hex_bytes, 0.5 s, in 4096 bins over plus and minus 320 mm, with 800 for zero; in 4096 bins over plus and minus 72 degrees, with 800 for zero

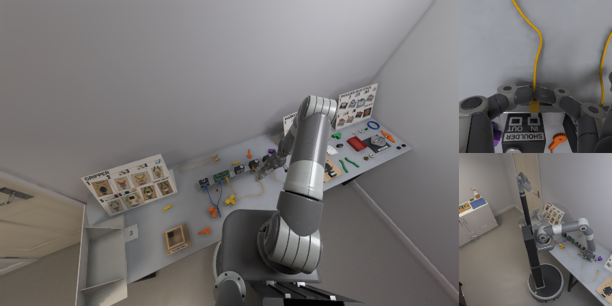R 302 1003 537, -8 100 1, -91 -7 -41, 0, tips 0 -14 158, 30 112 166, 0 9 160, -30 118 163. Base. Camera 1044, 0 83 56, 100 0 0

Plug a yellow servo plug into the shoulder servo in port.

7A77FC8047EE816802FFF800800800800800800800800800800800800800800800
